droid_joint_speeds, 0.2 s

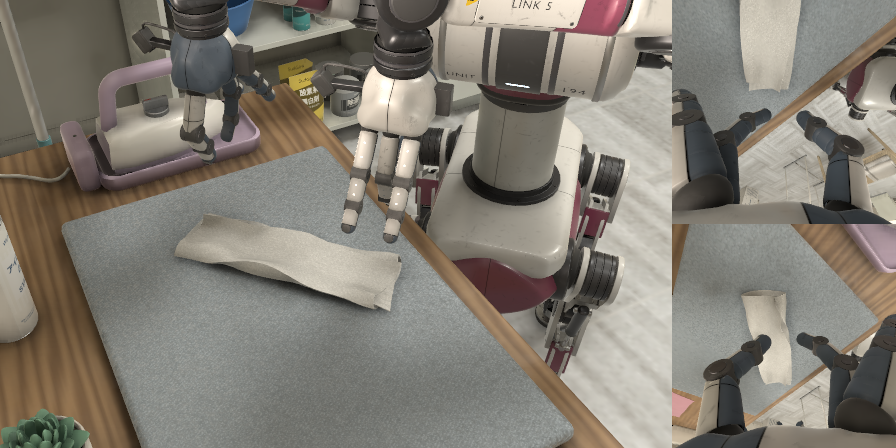R joints 156 54 87 93 109 109 45, 640 -325 157, 0 0 -100, -100 6 0, 29, tips 0 -24 145, 23 103 129, 0 23 147, -23 102 129. L joints 156 -6 84 57 -61 -99 61, 658 -94 158, 0 0 -100, -100 5 0, 29, tips 0 24 145, 23 -98 133, 0 -23 147, -23 -98 133. Torso joints 16. Camera 1344 61 686, -72 -24 -65, -31 95 -1

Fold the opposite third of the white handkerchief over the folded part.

[0.08, 0.02, 0.03, 0.05, 0.07, 0.07, 0.07, 0.76, 0.000, 0.000, 0.000, 0.000, 0.000, 0.000, 0.000, 0.000, 0.000, 0.000, 0.000, 0.000, 0.09, 0.04, 0.03, 0.09, 0.06, -0.03, 0.06, 0.76, 0.000, 0.000, 0.000, 0.000, 0.000, 0.000, 0.000, 0.000, 0.000, 0.000, 0.000, 0.000, 0.000]
